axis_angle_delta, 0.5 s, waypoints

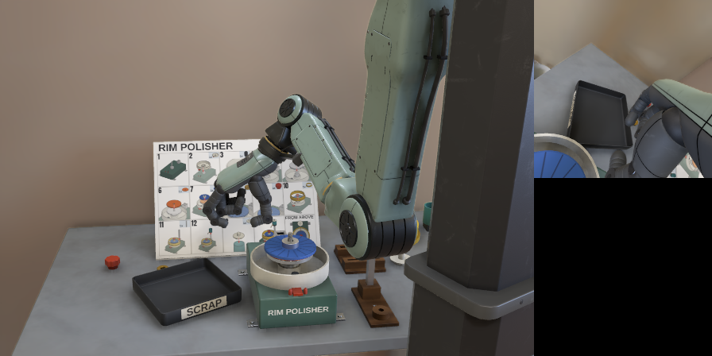R 486 33 141, 0 0 -100, 45 89 0, 27, tips 22 24 129, 22 88 130, 8 52 87, -13 50 76. Base. Camera -481 570 643, 80 -50 -34, -53 -85 1

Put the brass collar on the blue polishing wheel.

position: 14.0 10.6 -8.8; rotation: 0.01 0.00 1.00 16.3; gripper: 2.7; thumb: 0.0 0.1 0.0; index: 0.0 0.0 0.0; middle: 0.0 0.0 0.1; ring: 0.0 -0.1 0.2
base: 0.0 0.0 0.0
